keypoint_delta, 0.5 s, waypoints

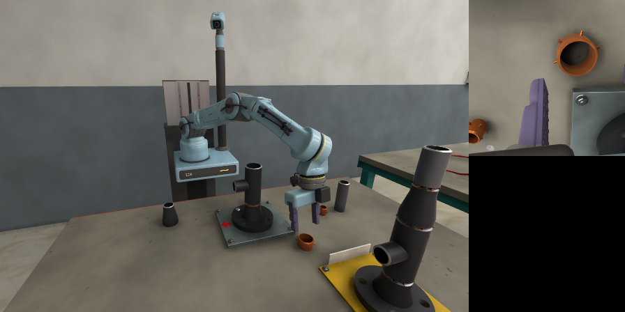R 209 338 474, 9 98 -20, -90 0 -44, 60. Base. Camera 406, 0 32 95, 100 0 0

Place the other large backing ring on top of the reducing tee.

R500515500500500504503500500 B500500500
